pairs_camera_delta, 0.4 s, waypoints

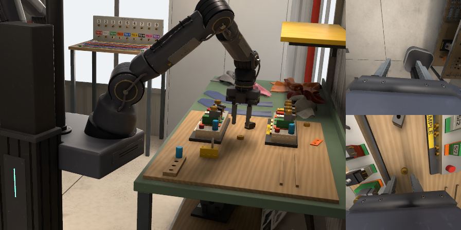R 241 24 1750, -5 96 27, 93 14 -35, 38. L -524 -177 2006, -5 96 27, 96 12 -25, 70. Base. Camera 562, 4 -96 -27

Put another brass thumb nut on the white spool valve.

R: position x=+1 y=+48 z=+11 rotation rx=+0.5 ry=-7.9 rz=-2.3 | L: position x=+0 y=+0 z=+0 rotation rx=+0.0 ry=+0.0 rz=+0.1 | base forward=+0 left=+0 turn_left=+0.0
